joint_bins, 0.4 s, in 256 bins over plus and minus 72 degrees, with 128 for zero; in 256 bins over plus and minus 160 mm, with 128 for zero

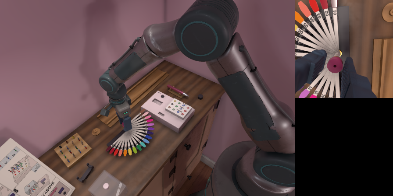R joints -13 33 103 0 43 121, 563 127 77, 0 0 -100, 95 -31 0, 31. Torso joints 217. Camera 112 413 768, 49 -48 -73, -74 -67 -6

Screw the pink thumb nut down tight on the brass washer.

126 128 128 129 127 51 88 128
